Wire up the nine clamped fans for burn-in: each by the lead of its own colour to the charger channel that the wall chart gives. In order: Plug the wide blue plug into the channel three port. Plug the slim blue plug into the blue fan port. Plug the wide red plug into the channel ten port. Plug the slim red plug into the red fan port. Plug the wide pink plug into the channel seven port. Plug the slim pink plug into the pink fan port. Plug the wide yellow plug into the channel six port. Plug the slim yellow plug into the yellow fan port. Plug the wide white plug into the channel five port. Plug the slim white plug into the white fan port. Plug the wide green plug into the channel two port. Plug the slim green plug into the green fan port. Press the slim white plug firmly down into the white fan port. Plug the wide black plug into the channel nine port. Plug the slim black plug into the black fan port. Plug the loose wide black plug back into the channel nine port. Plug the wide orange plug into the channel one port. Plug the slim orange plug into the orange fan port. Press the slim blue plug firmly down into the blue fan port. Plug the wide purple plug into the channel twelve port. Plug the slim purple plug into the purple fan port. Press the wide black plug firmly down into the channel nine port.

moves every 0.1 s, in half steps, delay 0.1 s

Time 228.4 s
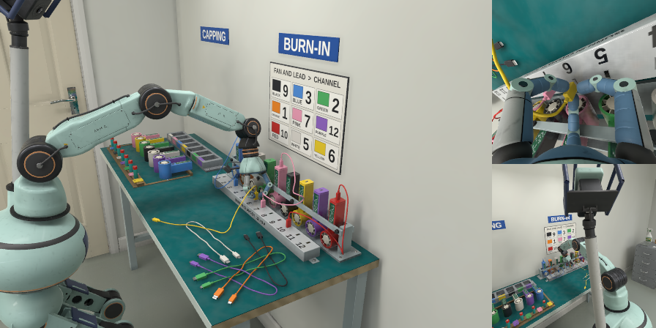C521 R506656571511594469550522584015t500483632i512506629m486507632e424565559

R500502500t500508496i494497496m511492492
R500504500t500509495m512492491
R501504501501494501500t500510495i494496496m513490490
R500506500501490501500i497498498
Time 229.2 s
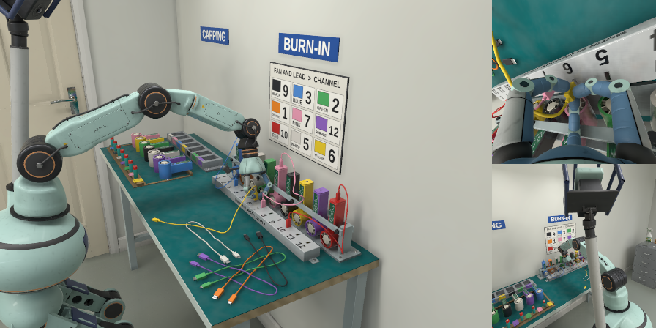C521 R506656570512594469548522585010t500484632i506504626m487508632e424565559

R499512501500504503500
R500512503501494501500
R499510501
hold
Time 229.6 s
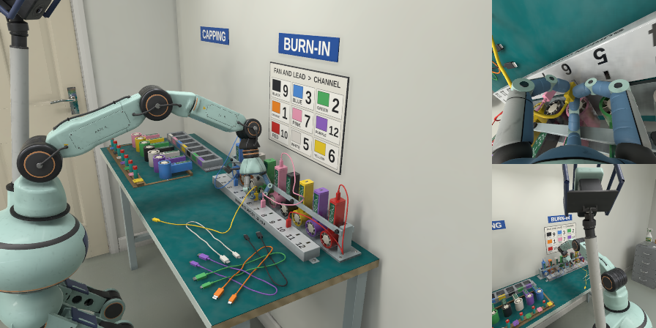C521 R506656570510594469551522583010t500485632i506503626m487508632e424566559

R499510501
hold
R499510501500498500500t500511494i496498497m515488488
R499512501500494500500t500514491i493496494m518486484
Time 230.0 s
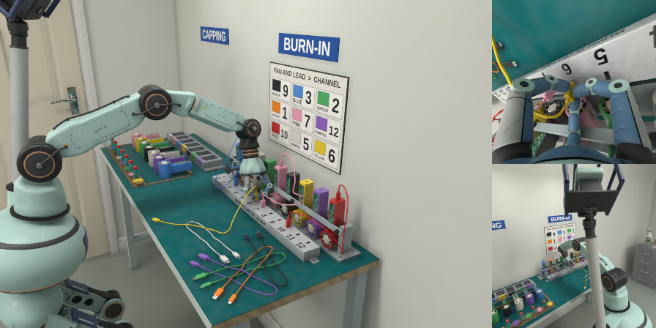C521 R506657570511594469550522584009t500485632i506503626m487508632e424566559

R499512501501492501500m519486484
R499512501i493496494
R497514503500500500500
R497514503500508500500
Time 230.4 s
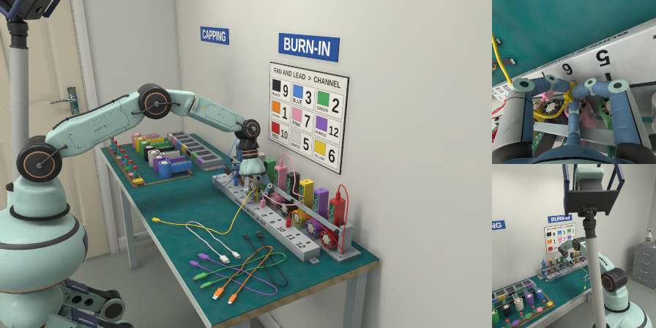C521 R506657570512594470547521586009t500485632i505503625m486508632e424565559

R497514503501512501500
R497516503501506501500
R497516503500498503500
R497512503500496503500i495497497
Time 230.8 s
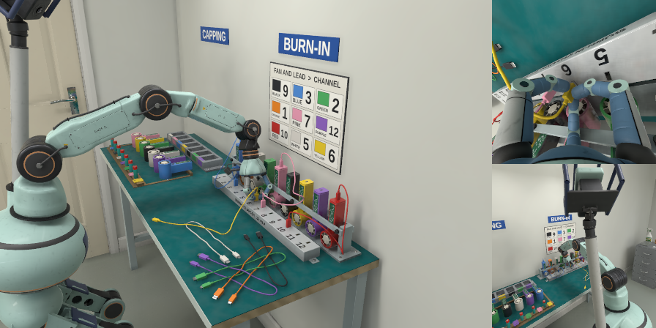C521 R506657570511594469551521583009t500484632i504503624m486507632e424566559

Rt500511493i496498498m516490488
Rt500504498i499499499m506496497
Rt500499500i501500500m499500500
Rt500497500i503502500m498502500
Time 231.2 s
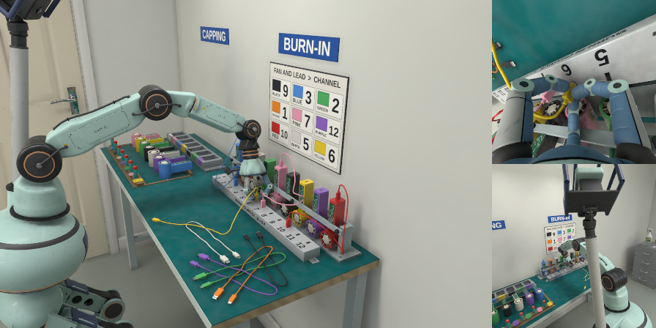C521 R506657570511594469550522584009t500484632i504502624m486507632e424566559

R499508501500500500500t500495500i504503501m496502500
hold
Rt500498500i503501501m498501500
Ri502501501
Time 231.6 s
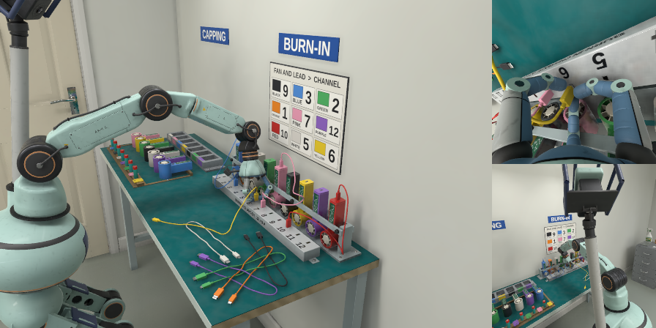C521 R505659571511595469550522584017t500479632i508505624m482509632e424566559

R501498501i502501501
R503494497i502501501
R504486496503500500500
R506476492517502506500i501500500
R509466489532502511500t500506500i503502507m504499500
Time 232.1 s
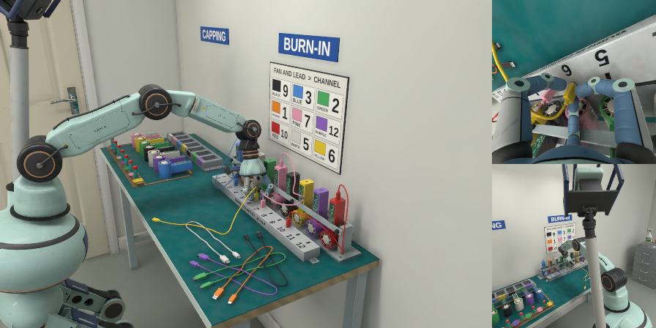C521 R506657570510595471550520584019t500479632i509505625m482509632e424565559

R508466488536502513500
R506474492532502511500t500506500i502501506m504498500
R504486496520502506500t500505500i498499502m504498500
R501496499t500504500i497498501m504498500
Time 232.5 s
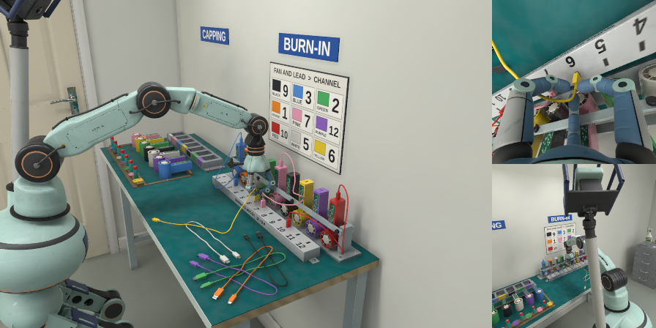C521 R507651569502600494550504586014t500486632i512507632m486508632e426562551

Rt500504500i496498500m504498500
Rt500504500i501500500m504498500
R497502503t500504500i501501499m504497500
R494504505t500504500i501501500m504497500
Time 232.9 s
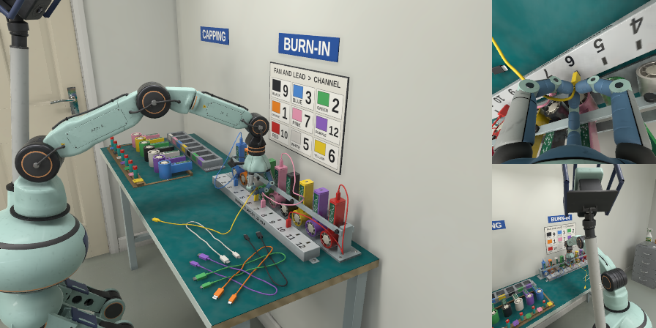C521 R507650569502600496551503586005t500491632i510506633m491505632e426562550

R494504505t500505500m504497500
R496508504t500505500m504497500
R497512503t500503498i496497497m504497497
R499516501t500503498i494496497m506496496
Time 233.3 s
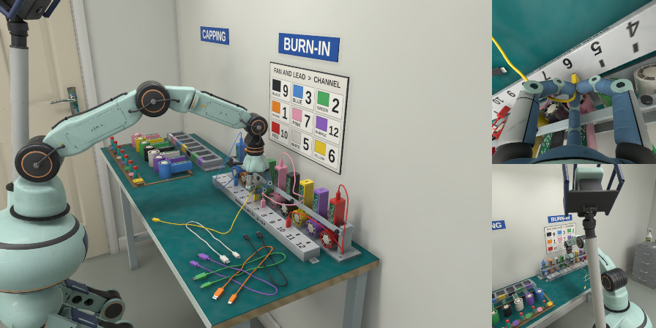C521 R506651570502600496551503586002t500495633i511507633m493505633e425561550

R501518499t500503498i494496497
R500520497t500504498i494496497m506496496
Ri493496496m507495495
Rt500505497i492495496m508495495
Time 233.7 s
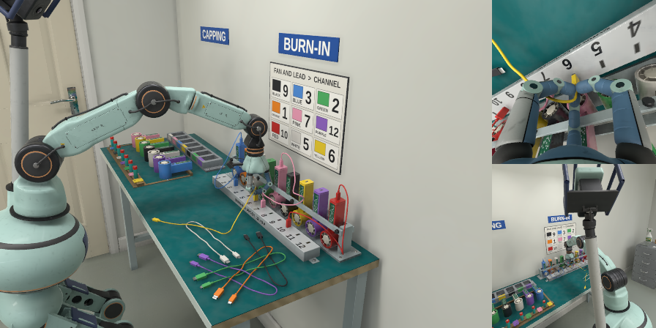C521 R506652570502600496551502586001t500495632i510506632m494505632e426562550

hold
Ri491495495m509494494
Rt500506496i491495494
R500508500t500501498i494497496m505497496
R500504500t500492500i501501499m496502499
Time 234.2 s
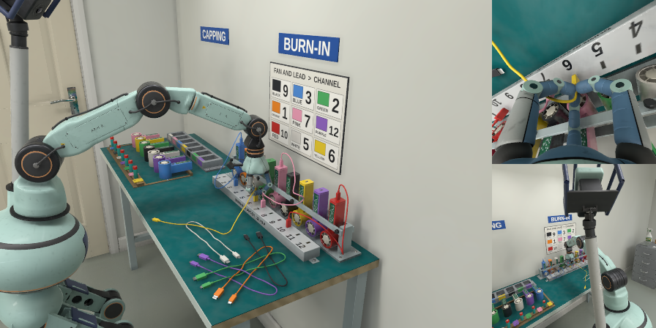C521 R506652570502600496551502586001t500495632i510506632m494504632e426562550

R500500500t500486502i506504500m490505500
R500498500t500486502i507505501m489506501
R500494500t500492501i506504502m492505501
R500490500t500498500i503501501m497502501
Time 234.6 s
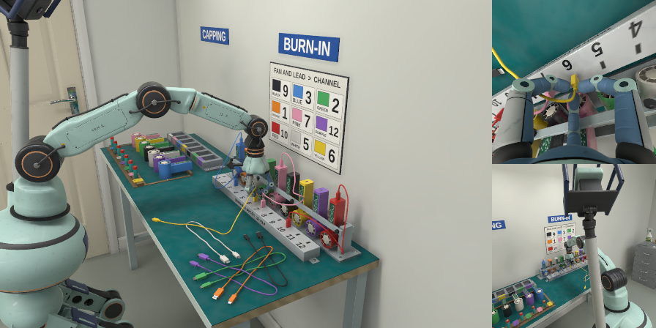C521 R506652570502600496551503586018t500482633i515509632m486508632e426562550

R496476504
R488460505
R469440502
R448432494
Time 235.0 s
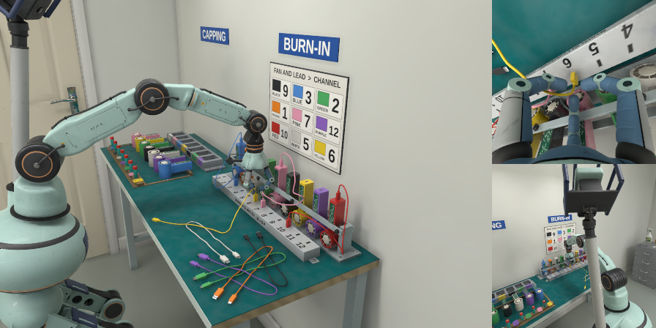C521 R505647570502600496551503586024t500480633i517510632m483510633e424558550

R424432491
R405442497
R396456522501500501500
R396472549
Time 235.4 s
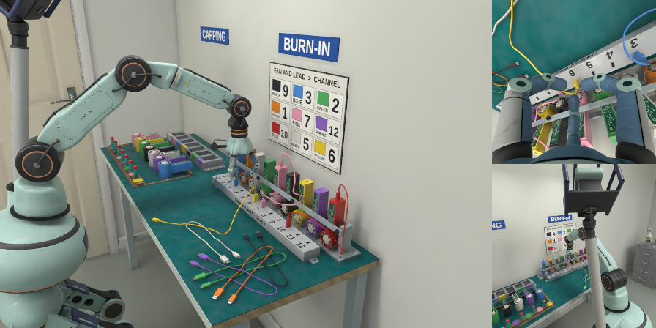C521 R490633569503600496551502586024t500480633i517510632m483510633e411539549

R399484568
R405490577501500504500
R406492578
R407492580
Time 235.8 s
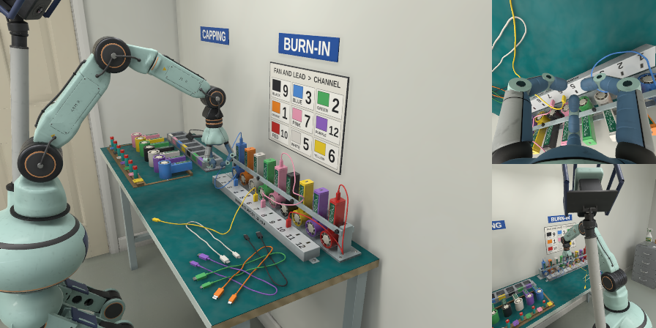C521 R468629583502600497551502586024t500480633i517510632m483510633e397527551

R407492580501500501500
R408492577503500503500
R406492578
R407492580
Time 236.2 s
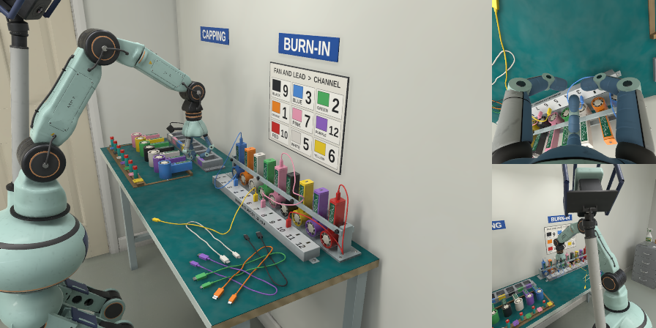C521 R448627600502600498551501586024t500480633i517510632m483510633e387522555

R407492580503500503500
R409492578
R407492580
R410492577
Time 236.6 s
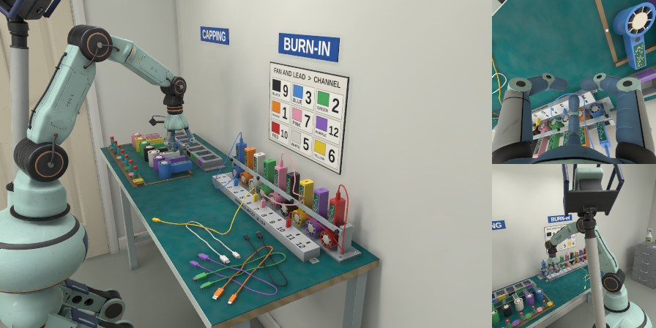C521 R430625615501600498551501586024t500480633i517510632m483510633e380520559

R421492567
R434494555504500502500
R450496543
R463498531
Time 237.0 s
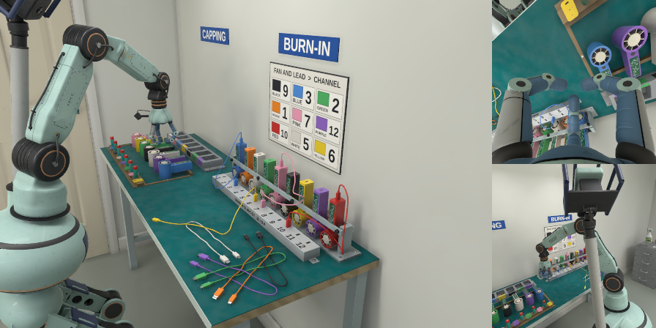C521 R410623632501600499551500586024t500480633i517510632m483510633e375521564

R482500516
R496500504
hold
hold
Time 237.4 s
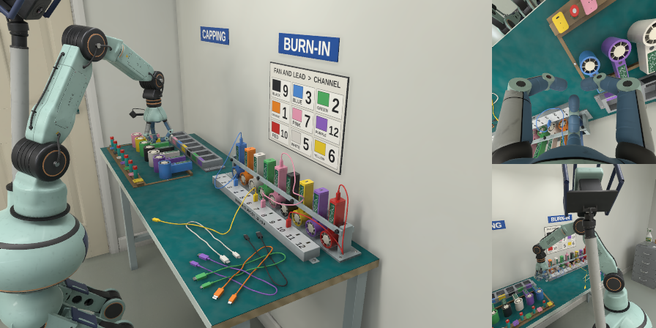C521 R405623636500600500551500586024t500480633i517510632m483510633e373521565

R500500500
B500498500
B501495500
B503491500
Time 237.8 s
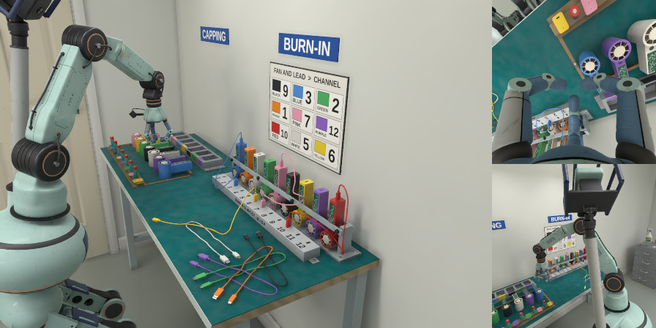C521 R405623636500600500551500586024t500480633i517510632m483510633e374521565

B504487500
B505483500
B506479500
B507476500
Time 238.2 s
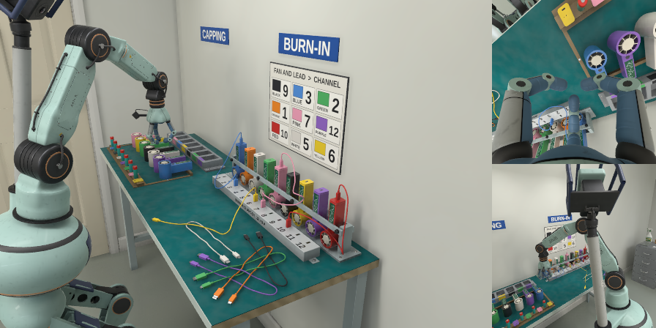C521 R409623632500600500551500586024t500480633i517510632m483510633e378521561

B507473500
B508470500
B509468500
B509467500
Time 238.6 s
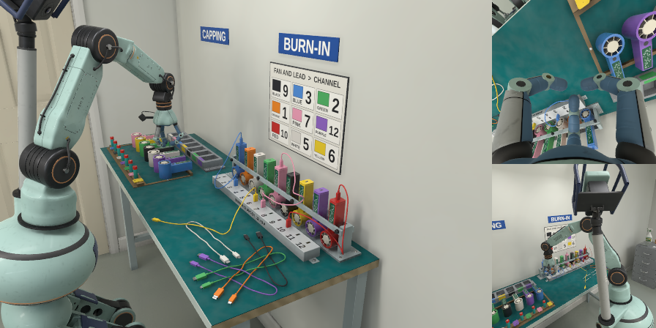C521 R419623622500600500551500586024t500480633i517510632m483510633e386521553

B510465499
B510463499
B511462500
B511461500
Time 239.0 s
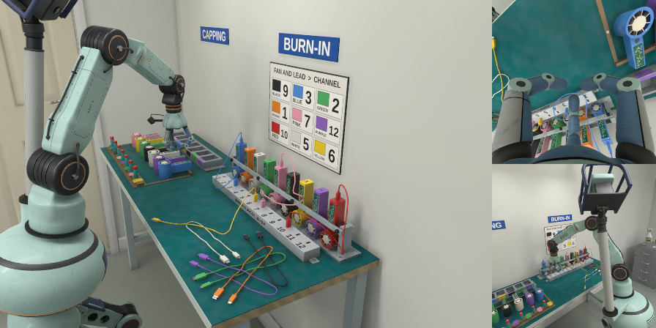C521 R429623612500600500551500586024t500480633i517510632m483510633e397521541

B511461500
B511461500
B511462500
B510464500
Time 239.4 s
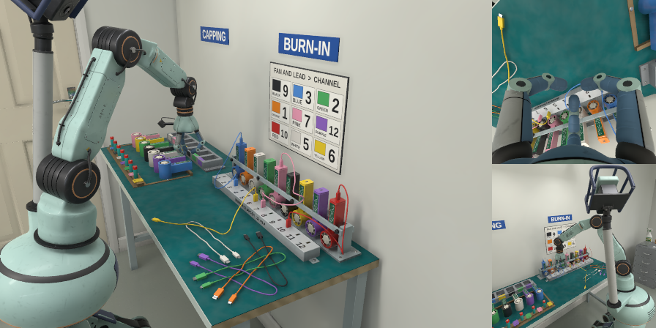C521 R443623598500600500551500586024t500480633i517510632m483510633e410521529

B509465500
B509467500
B509470500
B508472500
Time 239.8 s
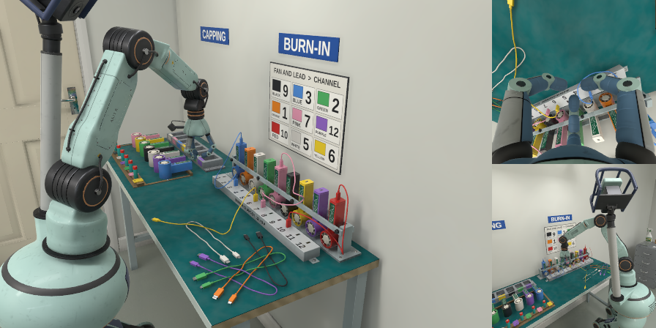C521 R454623587500600501551500586024t500480633i517510632m483510633e421521518

B507475499
B506478499
B505481500
B504485500
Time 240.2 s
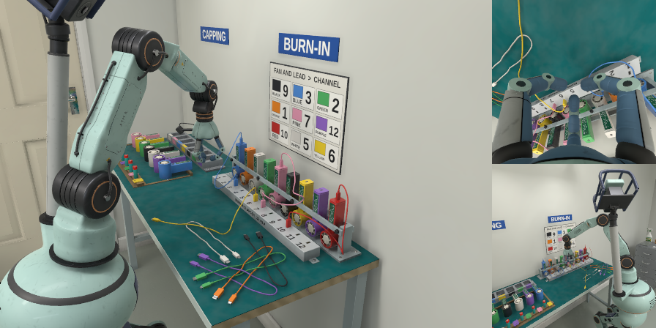C521 R462623580500600501551500586024t500480633i517510632m483510633e429521510

B503489500
B502492500
hold
hold
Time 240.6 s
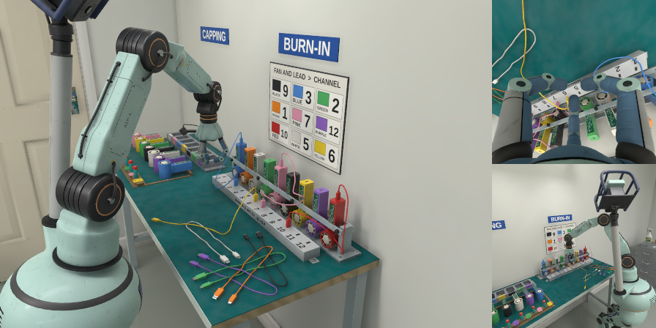C521 R465623576500600500551500586024t500480633i517510632m483510633e433521506

hold
hold
hold
R482504489500496500500
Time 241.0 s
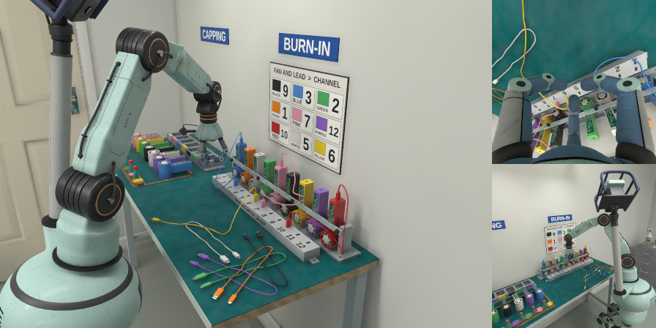C521 R465623576500600500551500586024t500480633i517510632m483510633e433521506

R461510479500492500500
R440516468499484499500
R427520459499478499500
R410526449499470499500
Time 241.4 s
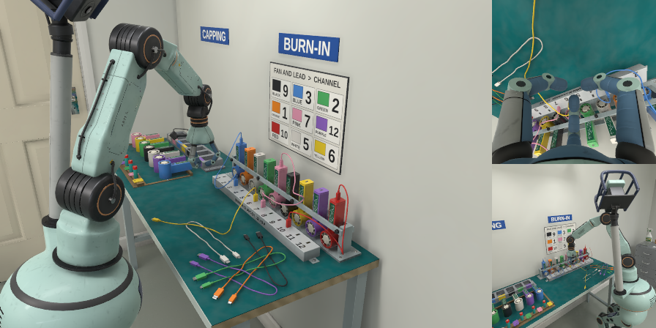C521 R456626571501600500543500590024t500480633i517510632m483510633e430518502

R402528443499464499500
R401532442497460500500
R402540443497458500500
R416560453497460500500
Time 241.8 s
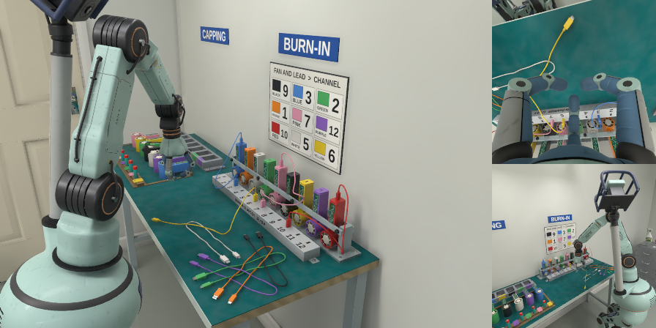C521 R435633559503600499517500599024t500480633i517510632m483510633e424514495

R434578463499466501500
R459586476499474501500
R481580488499482501500
R492564494499490501500
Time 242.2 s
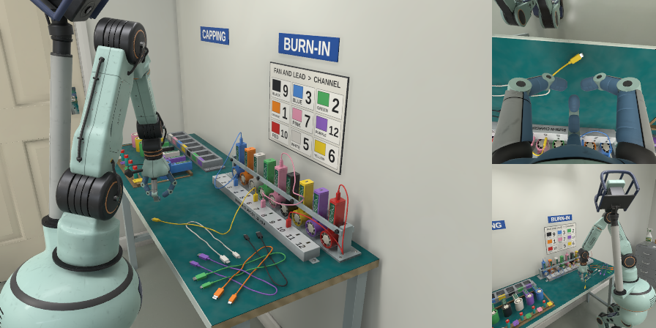C521 R422649552503600499494502600024t500480633i517510632m483510633e422515501

R497546500
R500524500
R500506500
hold
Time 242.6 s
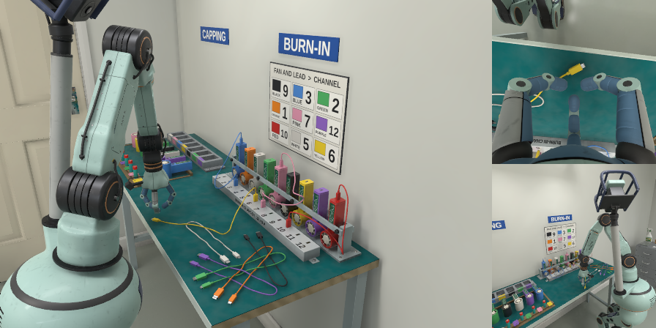C521 R422658552503600498491502600024t500480633i517510632m483510633e423520510

hold
R490522495
R481542491
R485540492
R494528497
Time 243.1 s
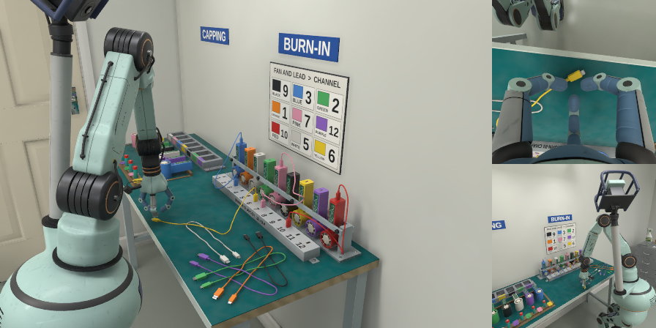C521 R420662551503600498491502600024t500480633i517510632m483510633e423522513

R499520499
R500512500
R501506501
R501506501
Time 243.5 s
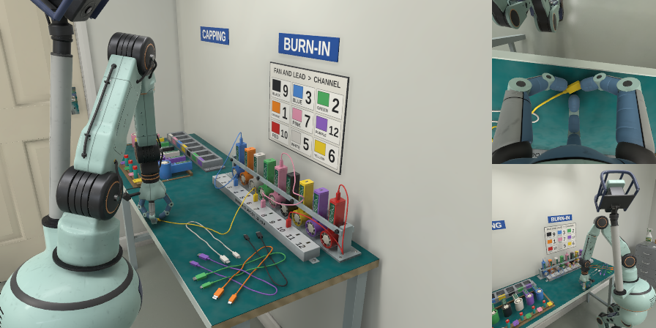C521 R419667550503600498491502600024t500480633i517509632m483510633e423525517

R500504500
hold
Ri501502503
hold
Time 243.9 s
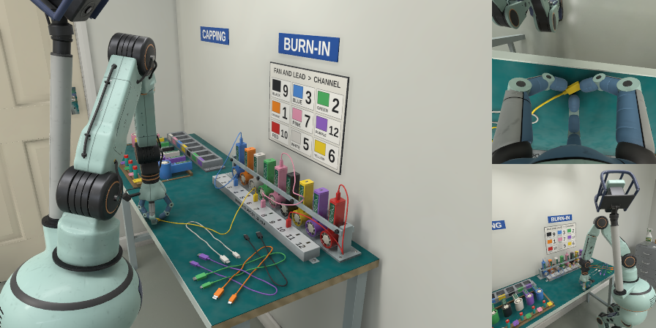C521 R419667551503600499491502600023t500480633i516509631m483510633e423525518

hold
R501494501i502502504
R501488501
R500492500
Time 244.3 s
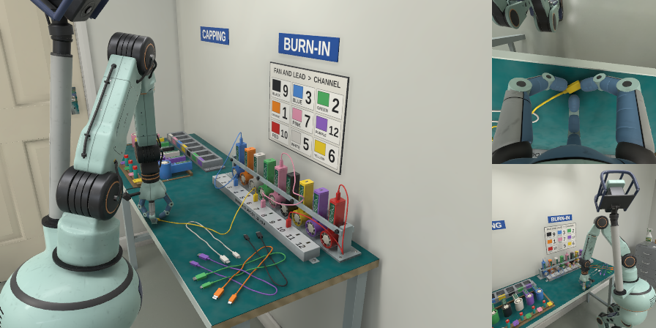C521 R419667551503600499491502600023t500480633i517510633m483510633e423525517

R497500500i500500499
R499508501i499499498
R500510500
R500508500
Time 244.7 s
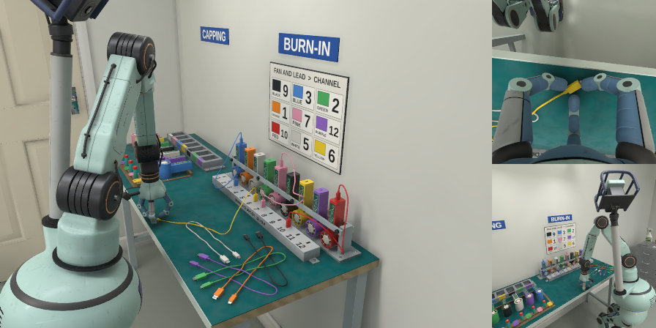C521 R419667551503600498491502600024t500480633i517510633m483510633e423524517

hold
hold
hold
hold
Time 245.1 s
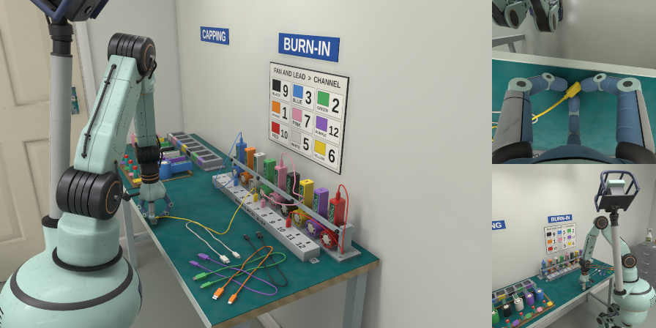C521 R418667551503600499491502600024t500480633i517510632m483510633e423525518

hold
R501504499t500505500i501500501m505497500
R501506499
Rt500505500m505497500
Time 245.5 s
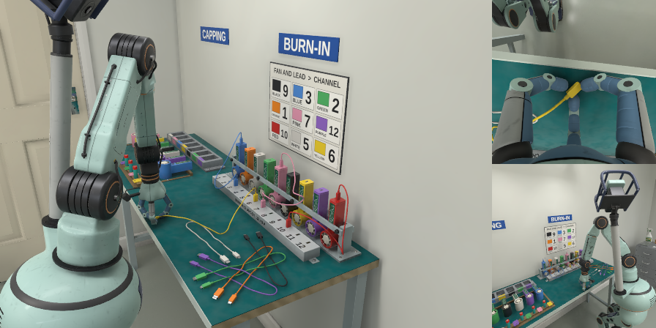C521 R418668551503600499491502600020t500483633i517510631m485509633e423525518

Rt500504500m501500500
Rt500500499i500500501m502499499
Rt500502497i497498499m504497496
Rt500503497i495497498m507495495
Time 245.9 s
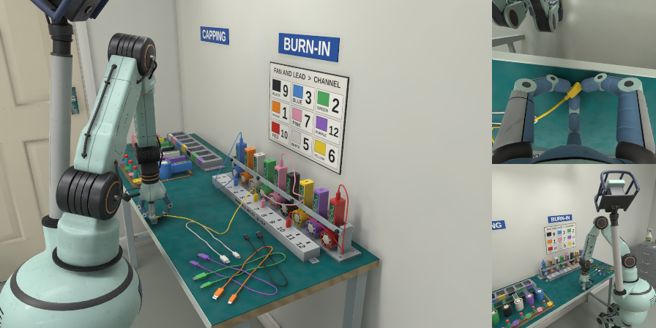C521 R418668551503600499491502600018t500485633i517510631m487508633e423525518

R500502500t500504497
R500494500i495497498
R501486499
R501476499t500503498i497498499m504497497
